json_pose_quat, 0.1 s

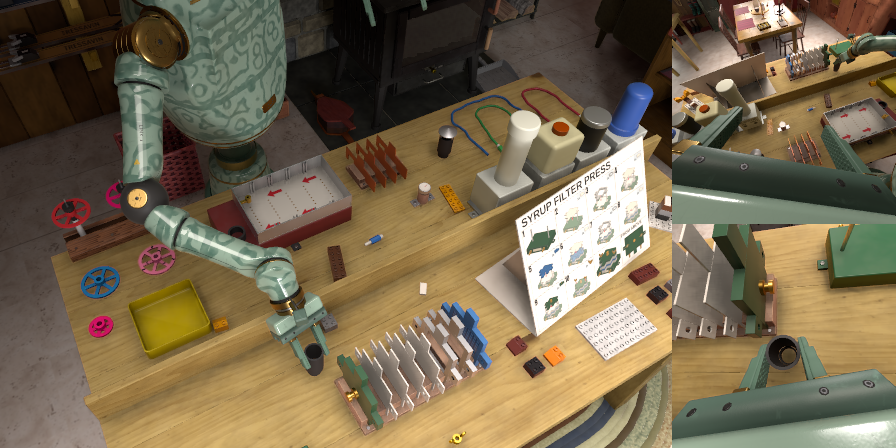R 544 -492 80, 56 -24 -79, -37 -93 2, 39. L 377 187 451, 59 -58 -56, -80 -52 -30, 110. Base. Camera 832 -943 1185, -30 55 -78, 88 48 1
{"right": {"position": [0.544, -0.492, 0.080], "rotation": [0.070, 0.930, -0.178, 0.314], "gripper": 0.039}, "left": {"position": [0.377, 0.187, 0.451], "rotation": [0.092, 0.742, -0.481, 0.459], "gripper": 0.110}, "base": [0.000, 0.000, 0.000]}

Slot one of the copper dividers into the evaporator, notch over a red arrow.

{"right": {"position": [0.545, -0.492, 0.122], "gripper": 0.029}}
